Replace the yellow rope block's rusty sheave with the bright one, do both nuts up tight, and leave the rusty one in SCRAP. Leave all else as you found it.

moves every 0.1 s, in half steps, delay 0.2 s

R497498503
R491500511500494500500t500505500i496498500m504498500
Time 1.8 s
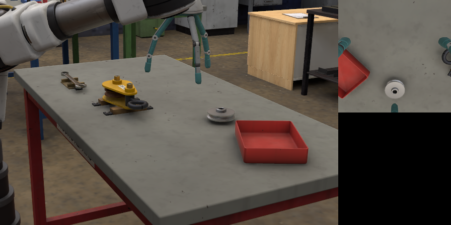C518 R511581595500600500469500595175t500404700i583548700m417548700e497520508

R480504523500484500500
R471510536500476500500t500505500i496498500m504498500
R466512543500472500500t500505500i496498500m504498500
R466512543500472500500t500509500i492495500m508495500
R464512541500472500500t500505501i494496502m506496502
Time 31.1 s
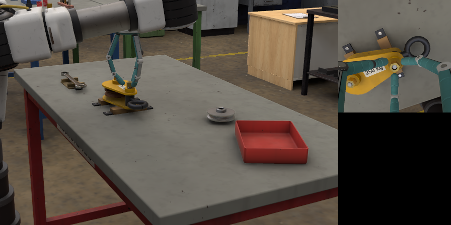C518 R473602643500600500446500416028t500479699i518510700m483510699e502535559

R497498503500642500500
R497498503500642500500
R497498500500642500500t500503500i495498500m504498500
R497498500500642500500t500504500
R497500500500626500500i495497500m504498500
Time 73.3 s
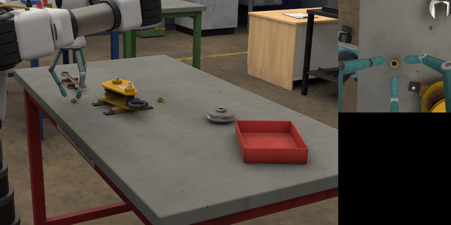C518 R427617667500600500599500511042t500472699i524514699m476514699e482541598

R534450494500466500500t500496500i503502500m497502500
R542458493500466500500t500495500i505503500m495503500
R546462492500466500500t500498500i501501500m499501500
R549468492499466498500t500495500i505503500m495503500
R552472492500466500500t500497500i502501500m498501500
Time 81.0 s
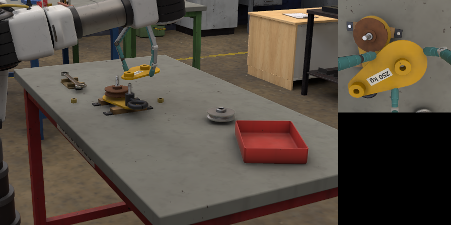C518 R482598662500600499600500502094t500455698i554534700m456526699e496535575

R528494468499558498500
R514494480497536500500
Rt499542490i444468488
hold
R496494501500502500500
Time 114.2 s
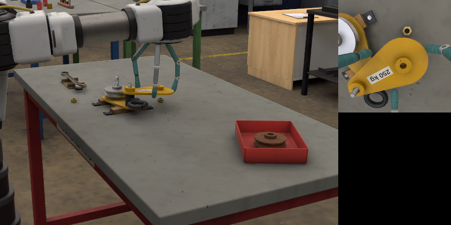C518 R490611654492600495588505453108t500447699i561535700m450529699e500544569

Rt500505500m505498500
Rt500499500m505498500
Rt500507500i490495501m509495500
Rt500525496i467481499m531482494
Rt500542490i446469492m550471485
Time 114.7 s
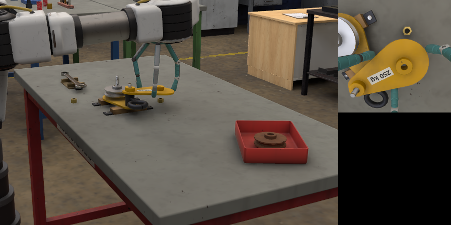C518 R490611654492600495588505453100t500452699i561535700m455526700e500544569

Rt500546487i440465488m557467479
R497498500498500501500m557465479
R497498500
Rt500543488
hold
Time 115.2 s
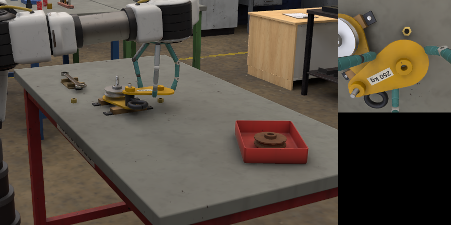C518 R490611654492600495588504453094t500456699i557534700m457526699e500544569

hold
R494490502506500492500
R493482504510500484500
R493480504510500484500m556463478
R494480502
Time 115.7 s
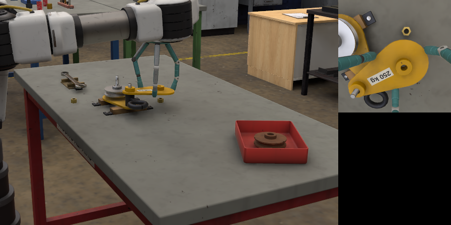C518 R490611654495600496588503452094t500456698i557533700m457527699e500543569

R497482503i440467487
R498478501
R496472501m554462479
R496468501
R496464501
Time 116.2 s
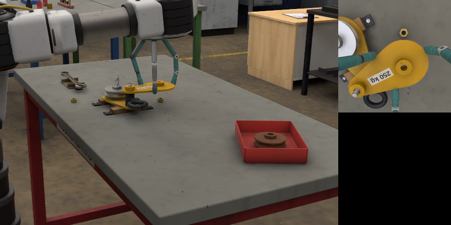C518 R490607655501600500588499453094t500456698i557534700m457527699e500540567

R497458503i442467488
R497458503
R497464503
R496472501498500501500
R496478501498498501500
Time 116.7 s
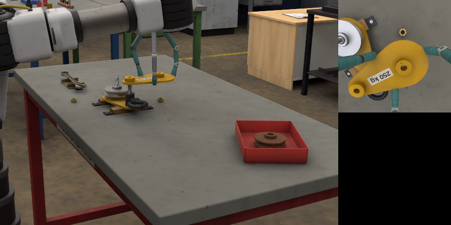C518 R490600655501600500588499453094t500456698i556534700m456526699e500537567

R492482507498490501500
R488486513500478500500
R477492525500458500500
R465494533500438500500
R455494537500424500500
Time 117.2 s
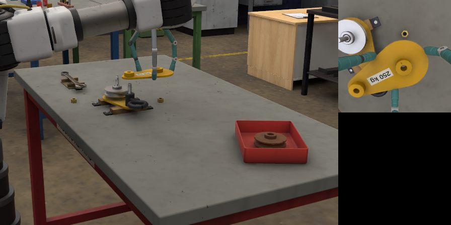C518 R489597656500600500592500460094t500456698i556534700m456526699e499535568

R448494535500418500500
R444494527500418500500
R442496521500418500500
R441496514498418501500
R438494508498418501500
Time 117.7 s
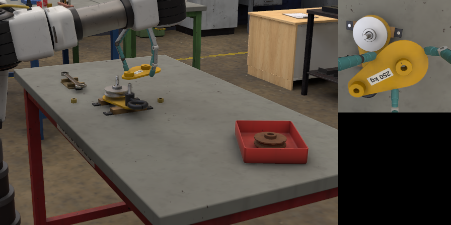C518 R480597663500600500599500515094t500456698i556534700m456526699e496536575

R439494500500418500500
R438494493500420500500
R447494488500428500500
R457494487497440500500
R471496491497460500500i443467488
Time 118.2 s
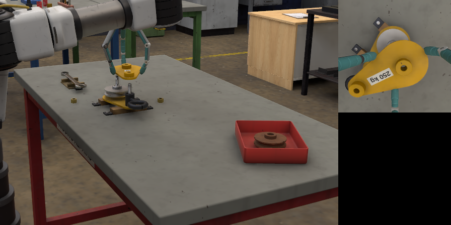C518 R467597663500600500573500569094t500456698i556534700m456526699e494537579

hold
R493494498500494500500
R497494500
Rt499543489i444468489
hold
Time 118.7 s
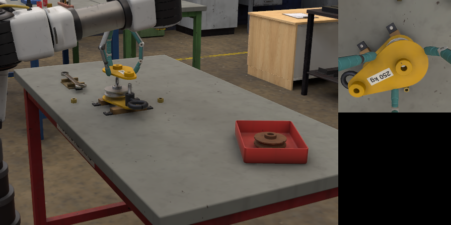C518 R463598662500600500555500583094t500456698i556534700m456526699e494537580

R497500500499498498500
R496512495500494497500
R495524497502492499500
R495530497
R496532498
R497532500
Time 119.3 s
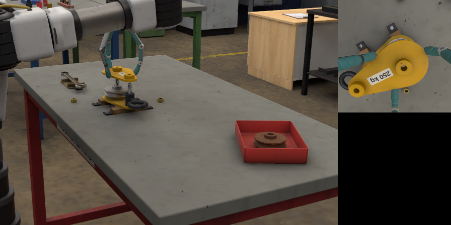C518 R462600662501600500553499585094t500456698i556534700m456526699e494538579

R497528500t499543488i445468489m556464479
R497524500
R497516500
hold
hold
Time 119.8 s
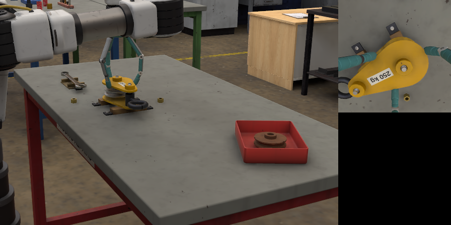C518 R462607661501600501552499585094t500456698i556534700m457526699e495543579

R497496500t499543489i446469490
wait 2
R497498500t499522496i472484499m529480494
Rt500500499i499500500m500500501
Rt500499500i501500500m499500500
Rt500499500i501500500m499501500
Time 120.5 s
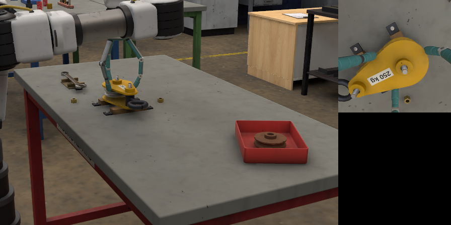C518 R462609661501600501552499585095t500456698i557534700m456527700e495544579

Rt500499500i501500500m499501499
R498498501t500498500i502501500m499501500
Rt500487501i508504500m492504500
Rt500479501i512506500m488506500
Rt500478501i515507500m485507500
Rt500486500i509504500
Ri503501500
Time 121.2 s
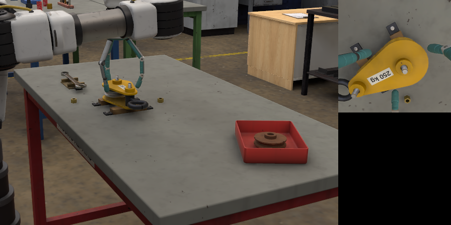C518 R462609661501600501552499585119t500440699i566539700m447532700e495543579

Ri498499500
Ri497498500
Ri496498500
Ri496498500
Ri496498500
Ri497498500
Ri497498500
Ri496498500
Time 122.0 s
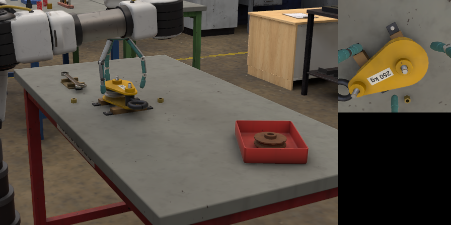C518 R462609661501600501552499585137t500427699i569540700m437536700e495543579

Ri496498500
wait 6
R497498503
hold
hold
hold
hold
R497484500
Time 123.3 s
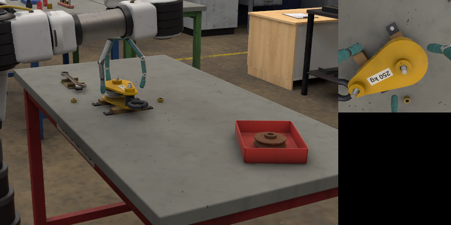C518 R462609661501600501552499585134t500427699i564537700m437536700e495543579

R498468501502504499500t500503500i498499500m502499500
R505456503502516499500t500504500i496498500m503498500
R514454504500528500500t500505500i494497500m503498500
R528462508500542500500t500505500i496498500m504498500
R537472513500550500500t500508500i495497500m506497500
R543482513500552500500t500506500m509495500
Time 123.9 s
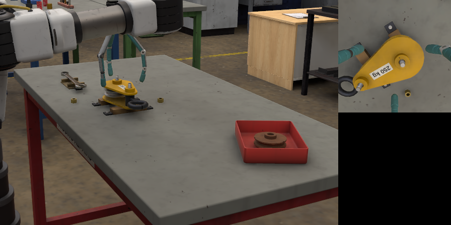C518 R463603662501600501558498581126t500431699i560535700m440535700e495540579

R546488513498554501500t500507500i494496500m505497500
R549494513500554500500t500505500i491495500m504498500
R549498513499554498500t500507500i490494500m506497500
R549502513499554498500t500511500i490494500m510494500
R547504515500554500500t500507500i495497500m510494500
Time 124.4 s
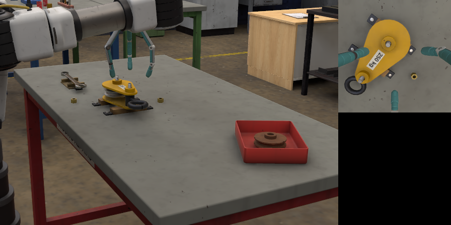C518 R473599664500600500585499553106t500441699i552530700m448530700e495538579

R547510515500554500500t500509500i496497500m509494500
R546514513500554500500t500507500i494496500m505497500
R545518512500554500500t500511500i490494500m504497500
R543522513502554499500t500506500i490494500m506497500
R539526511502554499500t500505500i491495500m510494500
